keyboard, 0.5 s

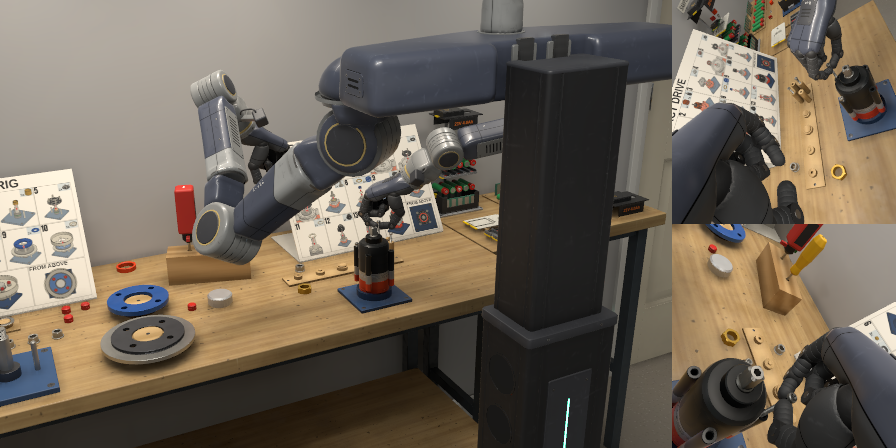R 76 598 1533, -13 99 6, -93 -14 33, 0, tips 17 37 106, 19 52 108, 6 44 67, -10 42 59, -22 40 54. L -139 469 1464, 1 100 0, -73 1 -69, 7, tips 17 -32 106, 18 -63 108, 7 -44 74, -10 -40 66, -22 -40 59. Base. Camera 743, -1 36 93, 100 2 0

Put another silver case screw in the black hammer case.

R> d1 f21
